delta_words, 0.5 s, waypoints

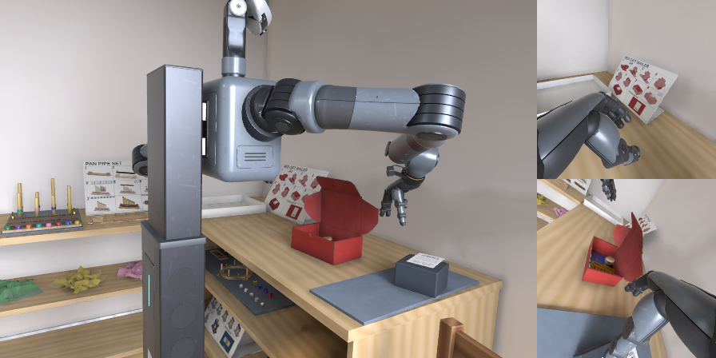R 395 248 1091, 0 100 1, -12 -1 99, 96, tips 16 -13 122, 29 103 124, 6 107 125, -13 40 67. L 8 206 1546, 68 73 7, 13 -2 -99, 43, tips 17 -17 123, 26 -77 125, 6 -76 124, -13 -41 67. Base. Camera 1216, 0 13 99, 100 -3 0

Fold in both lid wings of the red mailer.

R left 24 up 13 away 49 tipaway 3 cw 26 tipleft 14t500500500i501503499m500500500r500500500 L right 0 tipaway 0 open 1t500500500i500500500m500499500r500500500 B500500500
